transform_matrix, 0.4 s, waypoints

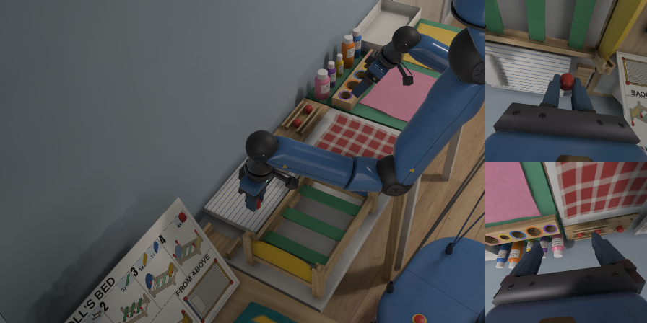R 510 -73 161, 49 9 -87, -17 99 0, 94. L 454 489 161, 17 3 -98, -17 99 0, 25. Base. Camera -254 1136 1312, 52 -46 -72, -72 -68 -9
right matrix: -0.853 -0.171 0.493 0.510 -0.146 0.985 0.089 -0.073 -0.500 0.004 -0.866 0.161; gripper: 0.094
left matrix: -0.971 -0.167 0.172 0.454 -0.165 0.986 0.027 0.489 -0.174 -0.002 -0.985 0.161; gripper: 0.025
base: 0.000 0.000 0.000

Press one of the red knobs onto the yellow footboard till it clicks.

right matrix: -0.853 -0.171 0.493 0.510 -0.146 0.985 0.088 -0.073 -0.501 0.003 -0.866 0.161
left matrix: -0.970 -0.175 0.167 0.420 -0.172 0.984 0.036 0.559 -0.171 0.006 -0.985 0.161; gripper: 0.000
